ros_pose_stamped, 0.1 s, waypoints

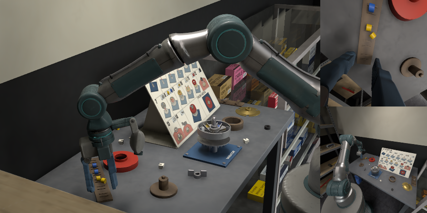R 468 453 44, -9 -10 -99, -55 -82 13, 47. Base. Camera -420 1112 719, 67 -64 -38, -70 -72 -1
pose: {position: {x: 0.4679, y: 0.4529, z: 0.0438}, orientation: {x: 0.954, y: -0.291, z: -0.026, w: 0.062}}
gripper: {position: 0.0469}
base: {forward: 0.0000, left: 0.0000, turn_left: 0.000}

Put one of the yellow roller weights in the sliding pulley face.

pose: {position: {x: 0.4831, y: 0.4435, z: 0.0595}, orientation: {x: 0.827, y: -0.554, z: -0.064, w: 0.075}}
base: {forward: 0.0000, left: 0.0002, turn_left: 0.000}
